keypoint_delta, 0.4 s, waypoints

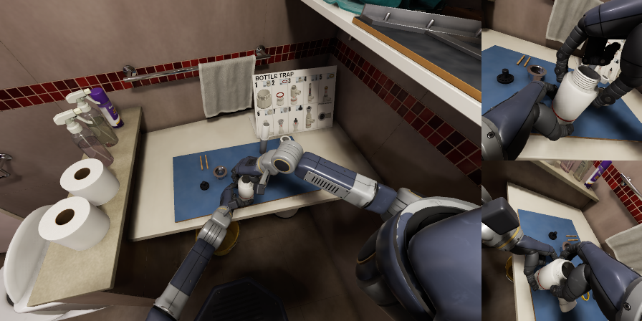R 18 599 361, 2 100 1, -87 1 50, 52, tips 14 13 124, 24 79 125, 6 80 125, -10 43 56, -22 42 51. L 20 680 362, 73 55 40, 48 0 -88, 52, tips 16 -13 124, 24 -79 125, 6 -81 125, -10 -42 56, -22 -42 51. Base. Head -14 52. Camera 1520, 0 79 61, 100 0 0

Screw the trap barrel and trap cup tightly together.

R499500505452501475551501514t505537490i498481496m500481495r500499500l500500500 L499500500494500514508500488t503464490i498519496m500518495r500498499l501501500 B500500500 E501500
